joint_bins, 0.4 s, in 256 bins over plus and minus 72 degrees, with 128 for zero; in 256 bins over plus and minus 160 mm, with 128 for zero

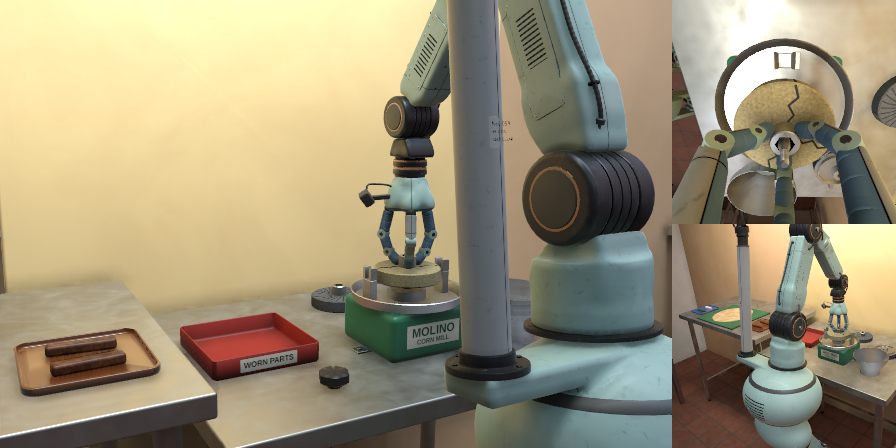R joints -2 9 126 -1 37 31, 358 13 960, 0 0 -100, 88 -48 0, 25, tips 0 -20 146, 18 11 147, -18 11 146. Torso joints 275. Base. Camera -623 664 1232, 87 -45 -18, -46 -89 1

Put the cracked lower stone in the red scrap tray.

128 117 121 128 146 128 18 128 128 128 128 128 128 128 128 128 128 128 128 128
